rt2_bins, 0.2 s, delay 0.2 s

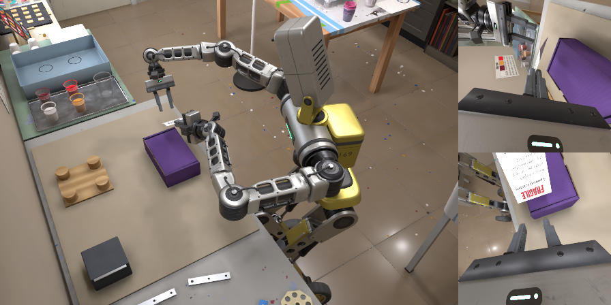R 530 -325 154, -16 55 -82, 97 25 -2, 35. L 486 -169 200, 57 -73 -38, -10 40 -91, 0. Base. Camera 456 945 1196, -10 -68 -72, -99 14 0

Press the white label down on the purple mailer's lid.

0 127 128 128 128 128 128 175 128 127 128 128 128 128 255 128 128 137
